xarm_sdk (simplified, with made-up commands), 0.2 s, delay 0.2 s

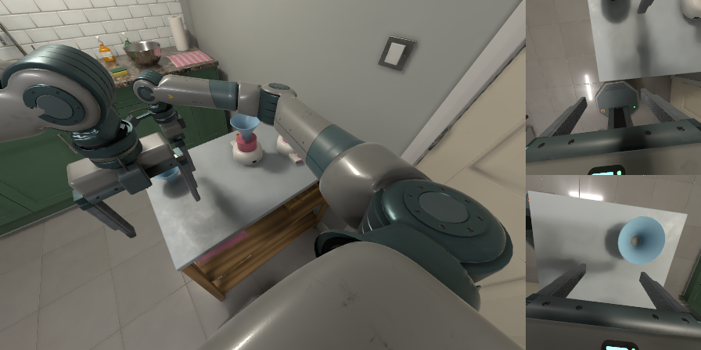R 689 -129 142, -2 -2 -100, 100 -6 -1, 128. L 404 -8 270, 0 0 -100, 0 -100 0, 128. Base. Camera 118 -49 618, 51 -41 -76, -62 -79 0
right.set_servo_cartesian([689.5, -129.1, 142.3, -179.2, 1.3, 86.7])
right.set_gripper_position(848)
left.set_servo_cartesian([403.8, -7.8, 269.7, -179.9, 0.1, 0.0])
left.set_gripper_position(850)
base.move(0.0, 0.0, 0.0)

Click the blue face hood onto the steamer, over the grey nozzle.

right.set_servo_cartesian([749.4, -78.6, 127.5, -180.0, 0.0, 74.7])
left.set_servo_cartesian([403.7, -7.0, 269.7, -179.9, 0.1, 0.0])
base.move(-0.1, 0.0, 0.0)
